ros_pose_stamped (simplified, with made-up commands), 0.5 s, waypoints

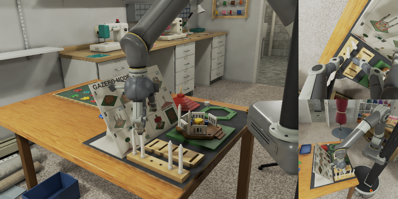R 230 504 156, 0 0 -100, 99 -15 0, 24, tips 0 -25 176, 30 125 157, 0 22 178, -30 125 157. Base. Camera -574 468 527, 94 1 -33, -1 -100 -4
pose: {position: {x: 0.2302, y: 0.5044, z: 0.1556}, orientation: {x: -0.758, y: -0.652, z: 0.003, w: 0.000}}
gripper: {position: 0.0238}
thumb: {thumb_x: 0.0000, thumb_y: -0.0248, thumb_z: 0.1760}
index: {index_x: 0.0303, index_y: 0.1246, index_z: 0.1568}
middle: {middle_x: 0.0000, middle_y: 0.0223, middle_z: 0.1782}
ring: {ring_x: -0.0303, ring_y: 0.1251, ring_z: 0.1565}
base: {forward: 0.0000, left: 0.0000, turn_left: 0.000}

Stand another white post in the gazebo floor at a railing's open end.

pose: {position: {x: 0.2300, y: 0.5040, z: 0.1225}, orientation: {x: -0.758, y: -0.652, z: 0.002, w: 0.000}}
gripper: {position: 0.0241}
thumb: {thumb_x: 0.0000, thumb_y: -0.0244, thumb_z: 0.1768}
index: {index_x: 0.0303, index_y: 0.1254, index_z: 0.1565}
middle: {middle_x: 0.0000, middle_y: 0.0222, middle_z: 0.1782}
ring: {ring_x: -0.0303, ring_y: 0.1252, ring_z: 0.1565}
